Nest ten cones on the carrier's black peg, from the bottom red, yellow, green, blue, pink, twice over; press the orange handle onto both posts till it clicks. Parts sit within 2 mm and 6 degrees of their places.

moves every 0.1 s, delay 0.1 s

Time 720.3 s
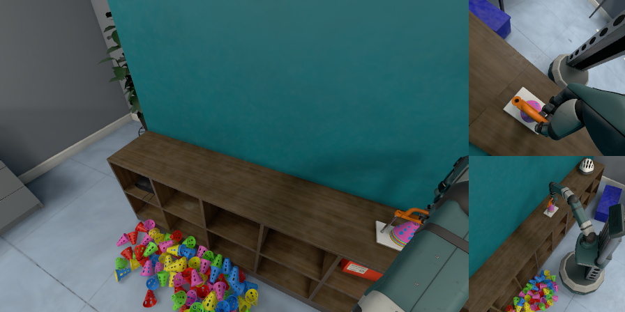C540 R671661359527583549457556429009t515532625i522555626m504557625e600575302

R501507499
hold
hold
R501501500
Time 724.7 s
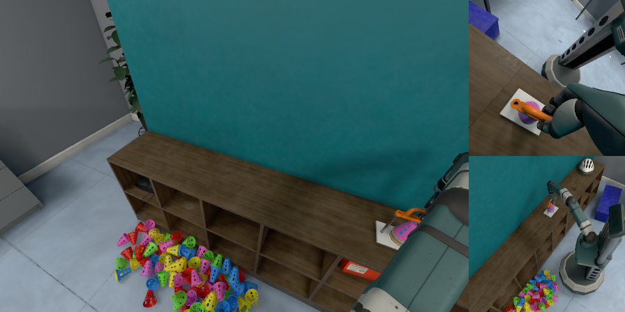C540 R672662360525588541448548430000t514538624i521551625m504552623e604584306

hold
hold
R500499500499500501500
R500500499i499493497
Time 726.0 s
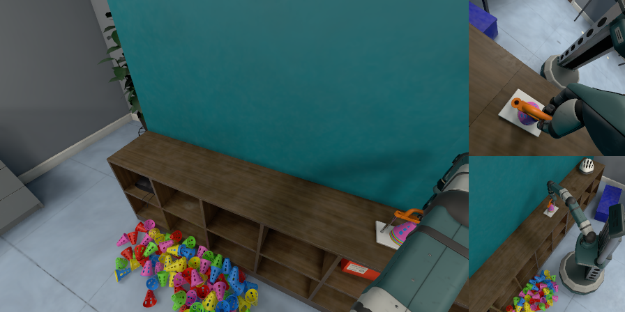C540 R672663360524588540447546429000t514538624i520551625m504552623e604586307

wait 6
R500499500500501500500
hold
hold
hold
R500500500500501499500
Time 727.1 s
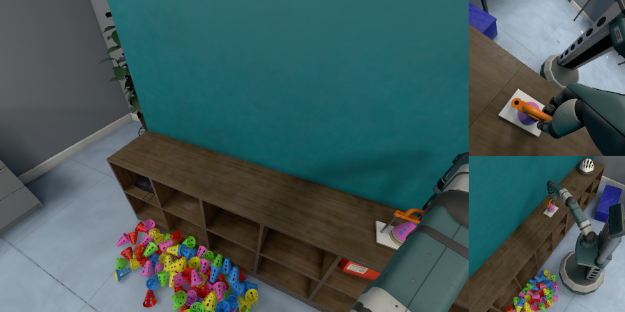C540 R672663360524588540446546430000t514538624i520551625m504552623e604586307

hold
hold
R500500501500500500500
hold
R499500500500501500500
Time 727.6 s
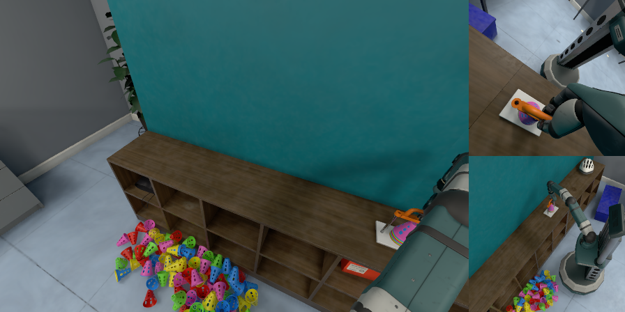C540 R673663361525588540446547430000t514538624i520551625m504552623e604586307

hold
R500499500
Rt503509498i500492498m500497499
R500500500500501500500
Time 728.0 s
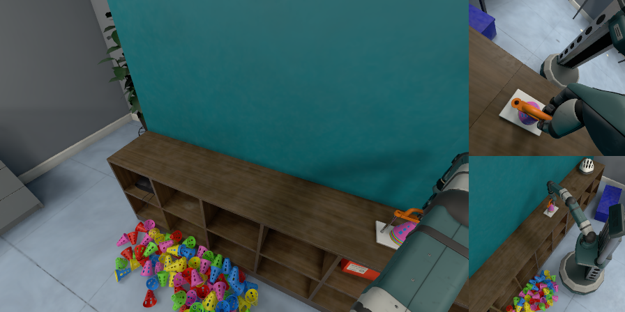C540 R672663361526588540445547431000t514538624i520551625m504552623e604586307

hold
hold
Rt502511496i499491496
R500500500500501499500
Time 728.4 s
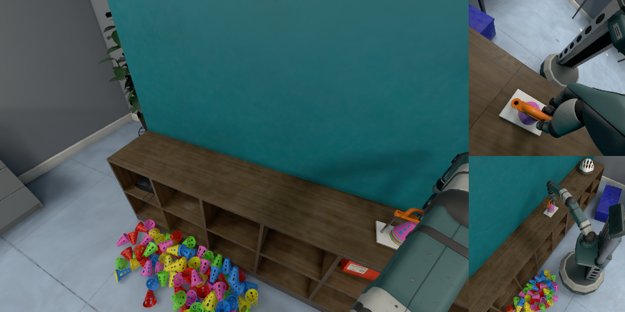C540 R672663361526588539445547431000t515537624i521552626m504551623e604586307

hold
R500501500500500500500
hold
R500501500
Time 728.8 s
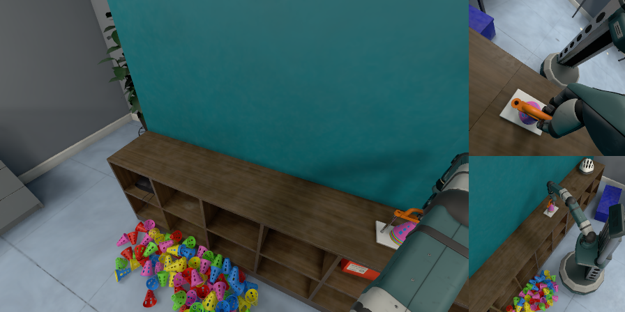C540 R673663361527588539445547432000t515538624i521551625m504551623e604585307

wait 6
R500501500
R500502500
R500502500
R499502500
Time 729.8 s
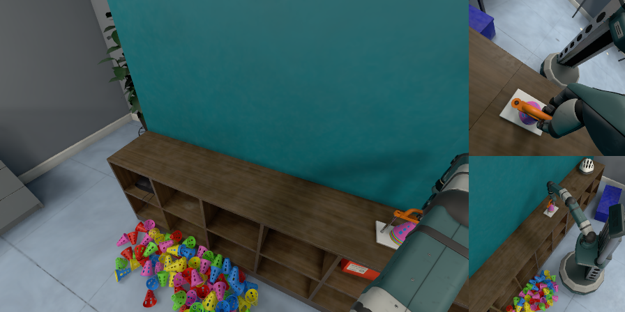C540 R673664361527588539445547432000t515538624i521551625m504551623e604586307

hold
Rt501507498i500494498
Rt500502499i500498499m500499499
Rt500499500i500501500m500501500
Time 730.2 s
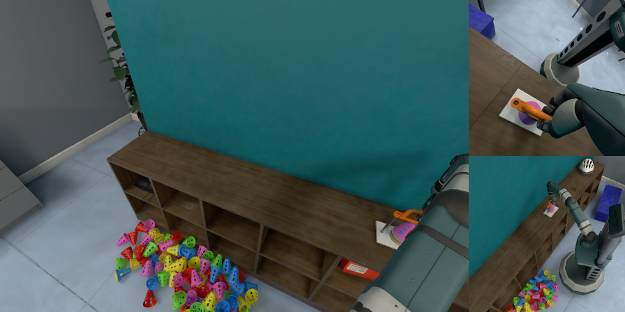C540 R672665361527588539445547432000t515538624i521551625m504551623e604586307

Rt500497500i500503500m500503500
Rt500495500i500505500m500505500
Rt500487500i500519500m500514501
Rt500490501i500515500m500517502
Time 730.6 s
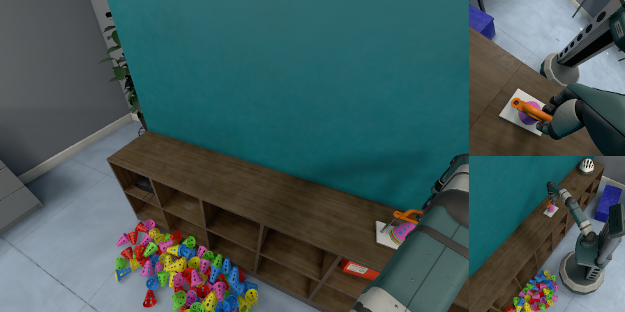C540 R672665361527588539445547432004t515535624i521554625m504554623e604586307

Ri500510500
Rm500505501
Rm500499501
hold
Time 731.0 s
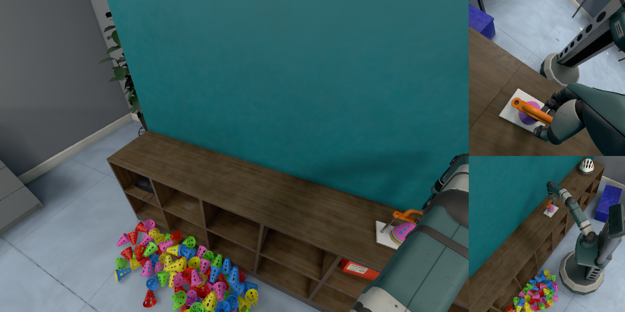C540 R672665361527588539445547432029t515525625i521569625m504570625e604586307

R499496498m500499500
R498492497
R498490497
R498490497
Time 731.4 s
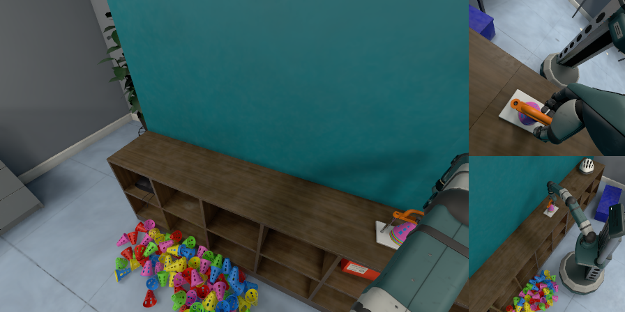C540 R672663360527588539445547432029t515525625i521569625m504568625e604584306

R496492496
R494494494
R492497492
R492499492
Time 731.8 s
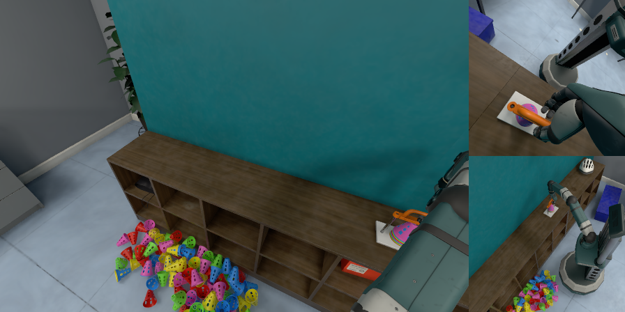C540 R670660358527588539445547432029t515525625i521569625m504568625e602580305

R495500495
hold
hold
hold
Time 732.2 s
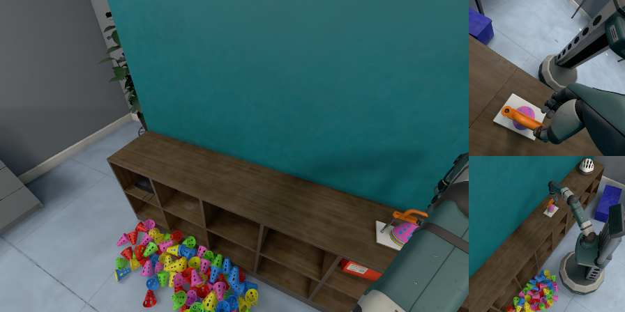C540 R668659356527588539445548432029t515525625i521569625m504568625e601576303

R499500500
hold
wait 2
R500503500
R500506500
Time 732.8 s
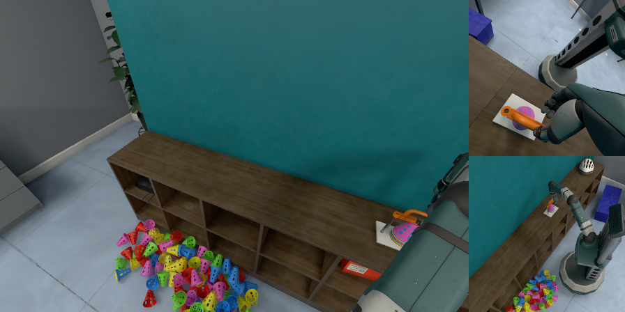C540 R668659356527588539445547432029t515525625i521569625m504568625e600576303

R500507500
R500507500
R500508500
R500510500t501501499
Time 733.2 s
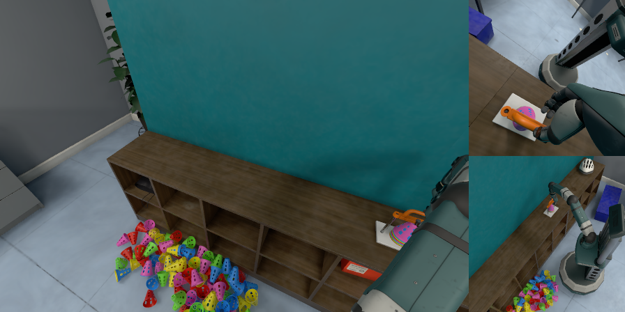C540 R668662356527588540445548432030t514524625i521569625m504568625e601577304

R500512500t501503499
R501513501
R501512501499501501500t502506500
Rt503508500
